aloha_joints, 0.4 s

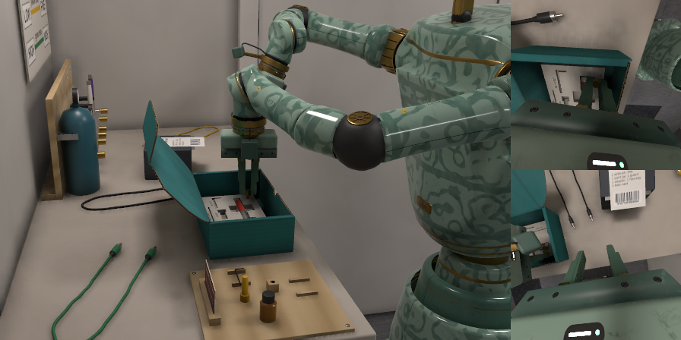R joints 120 54 -97 129 105 -98 106, 512 -208 145, 43 1 -91, 0 -100 -1, 40. L joints 92 0 -76 73 115 -123 13, 544 -44 49, 0 0 -100, -99 17 0, 12. Torso joints 193. Base. Camera 786 1007 483, -22 -91 -34, -97 23 2
[1.603, 0.006, -1.333, 1.279, 2.013, -2.140, 0.219, 0.11, 2.092, 0.947, -1.692, 2.249, 1.833, -1.706, 1.851, 0.36, 0.193, 0.000, 0.000, 0.000]

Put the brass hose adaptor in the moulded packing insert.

[1.586, 0.007, -1.337, 1.280, 1.985, -2.125, 0.209, 0.00, 2.092, 0.946, -1.692, 2.249, 1.833, -1.706, 1.851, 0.36, 0.193, 0.000, 0.000, 0.000]
